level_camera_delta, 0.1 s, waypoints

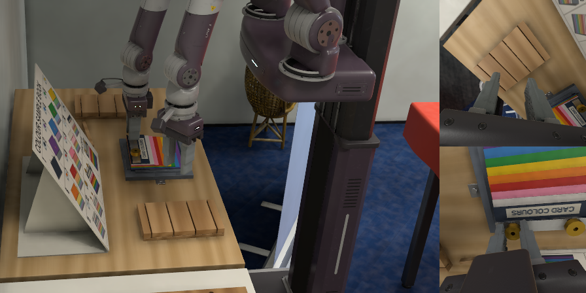R -151 935 1716, -2 100 7, 27 8 -96, 24. L -21 828 1392, 1 100 0, -77 1 63, 40. Base. Camera 996, 4 49 87, 100 -9 0

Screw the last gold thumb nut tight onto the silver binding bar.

R500501501493500498476 L500500500500501500500 B501500500
